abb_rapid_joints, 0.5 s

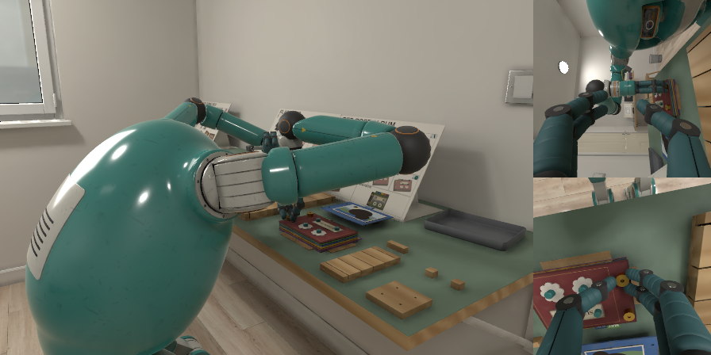R joints 121 54 -65 132 -76 93 -155, 340 -59 44, 0 1 -100, 14 99 1, 10, tips 0 -16 146, 12 13 147, -12 9 147. L joints 129 81 -113 97 17 87 60, 413 131 175, -55 -83 3, 6 -8 -100, 39, tips 0 29 146, 12 -28 146, -12 -28 147. Torso joints 322. Base. Camera -255 -822 378, 55 80 -24, 83 -56 0
T_ROB_R: MoveAbsJ [121.1,54.2,-65.1,132.4,-76.4,93.2,-155.2], vmax, fine, tool0;
T_ROB_R: g_MoveTo 10.4;
T_ROB_R: Set_thumb [0.0,-16.4,145.6];
T_ROB_R: Set_index [11.5,12.8,146.8];
T_ROB_R: Set_middle [-11.5,9.3,147.4];
T_ROB_L: MoveAbsJ [129.3,81.0,-112.7,97.4,17.5,87.4,60.4], vmax, fine, tool0;
T_ROB_L: g_MoveTo 39.1;
T_ROB_L: Set_thumb [0.0,28.7,145.5];
T_ROB_L: Set_index [11.5,-27.5,146.3];
T_ROB_L: Set_middle [-11.5,-27.6,146.8];
Set_torso [321.6];
Set_base [0.0,0.0,0.0];

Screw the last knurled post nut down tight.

T_ROB_R: MoveAbsJ [125.1,55.7,-69.7,132.4,-75.2,89.3,-100.0], vmax, fine, tool0;
T_ROB_R: g_MoveTo 0.0;
T_ROB_R: Set_thumb [0.0,-4.4,141.6];
T_ROB_R: Set_index [11.5,4.9,143.6];
T_ROB_R: Set_middle [-11.5,3.3,143.4];
T_ROB_L: MoveAbsJ [129.4,81.1,-112.7,97.3,17.5,87.4,60.5], vmax, fine, tool0;
T_ROB_L: g_MoveTo 38.9;
T_ROB_L: Set_thumb [0.0,29.1,145.5];
T_ROB_L: Set_index [11.5,-27.6,146.2];
T_ROB_L: Set_middle [-11.5,-27.7,146.8];
Set_torso [320.8];
Set_base [-0.1,0.0,0.0];
